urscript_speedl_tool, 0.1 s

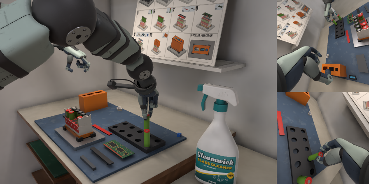R 20 284 703, 1 100 1, 30 -1 95, 11, tips 13 28 104, 20 51 105, 5 52 105, -8 34 51. L -254 193 965, 0 100 0, -98 0 17, 31, tips 12 -9 91, 13 -70 92, 5 -37 62, -8 -34 55. Base. Camera 378, -1 28 96, 100 2 0

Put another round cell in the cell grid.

speedl(in_tool([0.180, -0.042, -0.116, -0.14, -0.08, 0.01]), a=5) # right
rq_move(255) # right
set_thumb([0.000, 0.000, 0.000]) # right
set_index([0.000, 0.000, 0.000]) # right
set_middle([0.000, 0.000, 0.000]) # right
set_ring([0.000, 0.000, -0.015]) # right
speedl(in_tool([0.000, 0.000, 0.000, 0.00, 0.00, 0.00]), a=5) # left
rq_move(155) # left
set_thumb([0.000, 0.000, 0.000]) # left
set_index([0.000, 0.000, 0.000]) # left
set_middle([0.000, 0.000, 0.000]) # left
set_ring([0.000, 0.000, 0.000]) # left
set_base([0.000, 0.000, 0.00])
